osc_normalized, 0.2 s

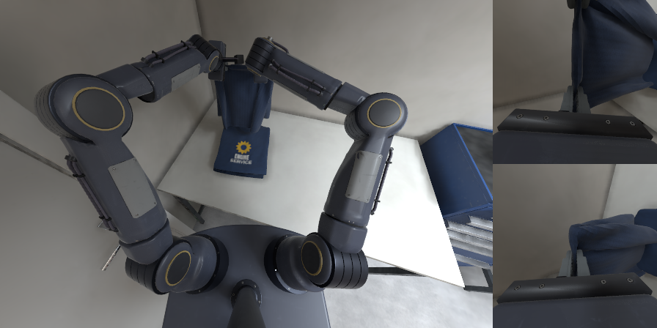R 702 -57 1253, 84 -8 -54, -54 0 -84, 7. L 716 85 1253, 83 -15 -54, -53 11 -84, 6. Base. Head 0 57. Camera 44 0 1588, 54 0 -84, 0 -100 0

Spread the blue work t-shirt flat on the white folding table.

[0.144, -0.036, -0.006, -0.024, -0.076, -0.002, 0.85, 0.151, -0.034, -0.008, 0.008, -0.086, -0.011, 0.87, 0.000, 0.000, 0.000, 0.000, 0.000]
